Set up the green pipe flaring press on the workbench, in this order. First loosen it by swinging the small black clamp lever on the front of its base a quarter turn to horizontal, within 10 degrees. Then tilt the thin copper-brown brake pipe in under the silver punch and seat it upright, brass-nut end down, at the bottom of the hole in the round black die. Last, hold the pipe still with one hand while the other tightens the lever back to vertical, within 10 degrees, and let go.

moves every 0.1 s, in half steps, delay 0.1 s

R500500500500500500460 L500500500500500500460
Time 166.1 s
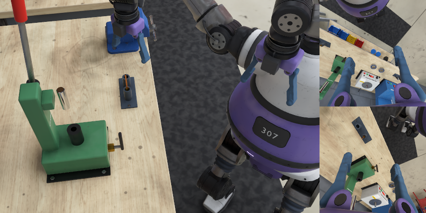C551 R475693455500600500580500440100e496659530 L560663392500600500580500440100e635626370

R499502502498500499460 L494506500504496501460
R499506504496498501460e505504510 L484514504508492502460
R498514508493494504460e513510520 L469532507517484505460
R495520515488492505480e511532533 L451550510527474506464
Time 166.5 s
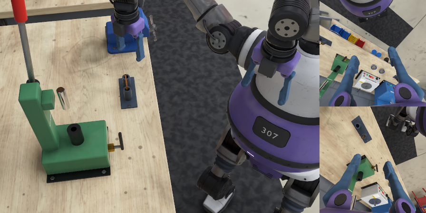C551 R475694456499600498581499441059e497659531 L557665393498600505583504444063e634626369

R494530521483490507500e511554545 L436562512535466508500
R491538524478488510500e525558556 L426568516539460510500
R492544527474484511500e552544562 L424570517540458512500
R493546531472482510500e574536566 L423572514542458513500
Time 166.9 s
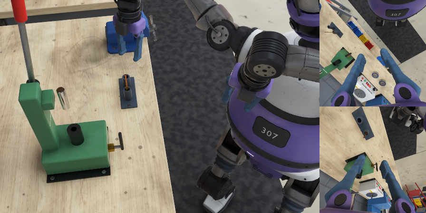C551 R474700460495599485585497448040e500669541 L545677395490596526593519467040e628632362

R492548535472482510500 L423572512542458513500
R490550534471482512500 L421570514540458512500
R490550533471484512500 L421570514540458512500
R492548533471484512500 L423570512542458513500e470552466
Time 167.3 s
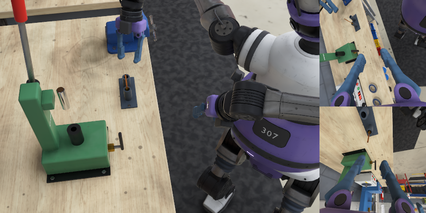C551 R472712468490591459593494463040e518678555 L525695399468580550594531511040e622641353

R492548533472482510500 L424570511542458513500
R492548535472482510500 L422570510540458512500
R491550529474482511500 L419570511540458512500
R492554520476484511500 L421570512542458513500
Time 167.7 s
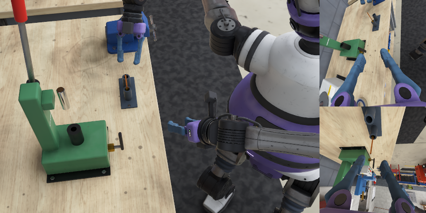C551 R470723475489578438597496477040e533691562 L508711401444559558582529549040e614655346

R491552508478486510500 L422570508542458513500
R493546496483490507500e508530500 L422570508540458512500e477564487
R495538488491494503500e499510498 L420566509538458511500e451626498
R498530485495496503500 L403584511541452510500e444672506
